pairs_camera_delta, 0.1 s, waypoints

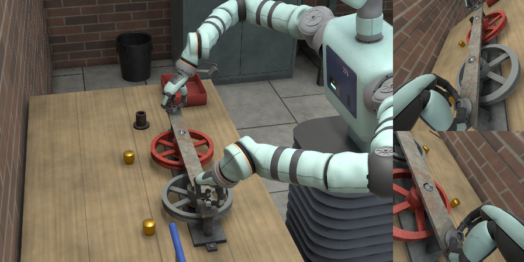R -65 -61 1720, 0 84 54, -80 32 -50, 7, tips 17 26 90, 15 53 92, 6 37 57. L 28 170 1352, 0 85 53, 82 30 -49, 6, tips 15 -26 91, 16 -53 92, 6 -37 55. Base. Camera 970, 0 -85 -53

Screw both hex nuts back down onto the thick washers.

R: position x=+1 y=+0 z=+1 rotation rx=-0.1 ry=+22.2 rz=+14.5 grip=-7 thumb thumb_x=-2 thumb_y=+11 thumb_z=-6 index index_x=+3 index_y=-14 index_z=-8 middle middle_x=+0 middle_y=+0 middle_z=-2 | L: position x=+1 y=+1 z=+0 rotation rx=+0.4 ry=+22.4 rz=+14.1 grip=-6 thumb thumb_x=+1 thumb_y=-6 thumb_z=-4 index index_x=+1 index_y=+10 index_z=-5 middle middle_x=+0 middle_y=+0 middle_z=-1 | base forward=+0 left=+0 turn_left=+0.0
